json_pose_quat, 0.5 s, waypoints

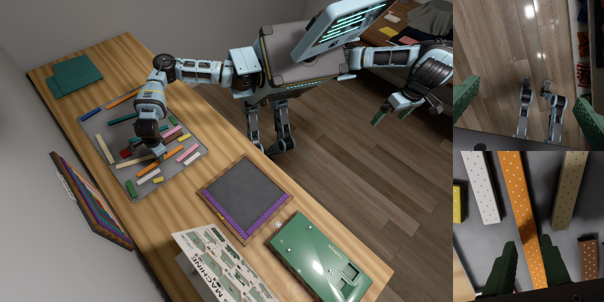R 259 -681 41, 1 1 -100, -90 -44 -1, 28. L 478 182 295, 0 0 -100, 0 -100 0, 110. Base. Camera 849 -564 948, -51 17 -85, 28 96 3
{"right": {"position": [0.259, -0.681, 0.041], "rotation": [0.006, -0.848, 0.529, -0.003], "gripper": 0.028}, "left": {"position": [0.478, 0.182, 0.295], "rotation": [0.000, 1.000, 0.000, 0.000], "gripper": 0.110}, "base": [0.000, 0.000, 0.000]}

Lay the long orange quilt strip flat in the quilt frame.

{"right": {"position": [0.258, -0.681, 0.020], "rotation": [0.005, -0.848, 0.530, -0.003]}}
